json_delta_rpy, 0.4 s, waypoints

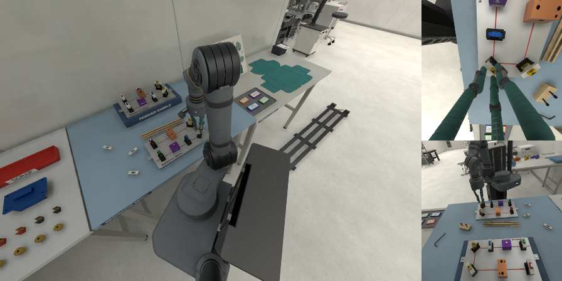R 214 -339 78, 0 0 -100, 96 28 0, 25. Base. Camera -32 101 665, 22 -54 -81, -92 -38 0

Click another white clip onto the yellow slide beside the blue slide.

{"arm": {"position": {"x": 0.1, "y": -0.2, "z": -9.1}, "rotation": {"roll": 0.0, "pitch": 0.2, "yaw": -0.4}, "grip": 0.13}, "base": {"forward": -0.4, "left": -0.6, "turn_left": 0.0}}
